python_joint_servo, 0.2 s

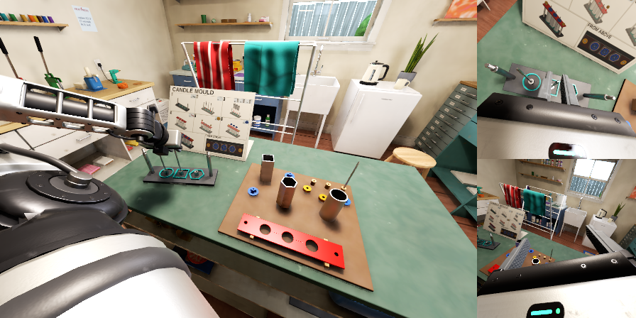R joints 53 56 -2 137 -102 64 3, 394 -161 457, 74 66 -7, 63 -66 40, 110. L joints 43 121 -67 129 -130 44 81, 317 547 136, 49 42 -76, 65 -76 0, 18. Torso joints 433. Base. Head 41 38. Camera 105 57 460, 60 52 -61, 66 -75 0
right.servo_j([0.926, 0.979, -0.043, 2.395, -1.773, 1.119, 0.044])
right.gripper.move(0.110)
left.servo_j([0.748, 2.113, -1.173, 2.244, -2.272, 0.761, 1.414])
left.gripper.move(0.018)
torso.move(0.433)
base.move(0.000, 0.000, 0.000)
head.move(0.719, 0.656)

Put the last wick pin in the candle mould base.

left.servo_j([0.740, 2.179, -1.044, 2.255, -2.087, 0.796, 1.299])
head.move(0.717, 0.656)
